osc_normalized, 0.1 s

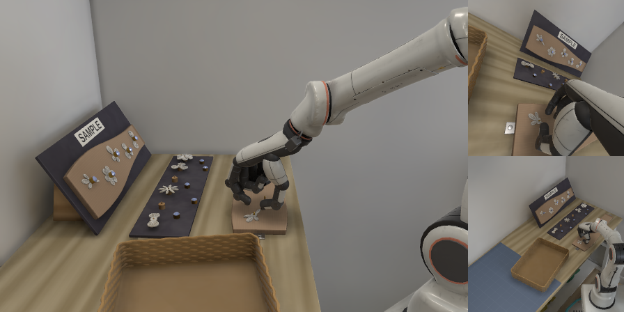R 161 -423 33, 1 -2 -100, 40 -92 2, 10, tips 25 44 155, 25 89 156, 9 62 105, -14 57 94, -30 55 84. Base. Camera 699 259 482, -54 -77 -35, -82 58 -1

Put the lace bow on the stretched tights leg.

[-0.002, 0.001, 0.015, 0.000, 0.000, 0.000, 0.85, 0.000, 0.000, 0.000, 0.000, 0.000, 0.000, 0.000, 0.000, 0.000, 0.000, 0.000, 0.000, 0.000, 0.000, 0.000, 0.000, 0.000, 0.000]
